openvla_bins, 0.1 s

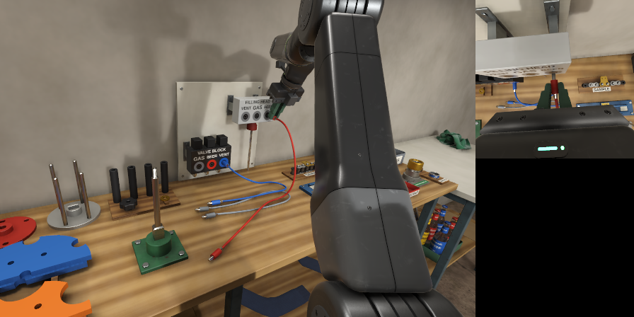R 127 -153 918, -29 64 71, 86 -15 49, 13. Camera 1360, 7 -92 -39

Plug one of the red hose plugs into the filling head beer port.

127 127 130 128 128 128 0
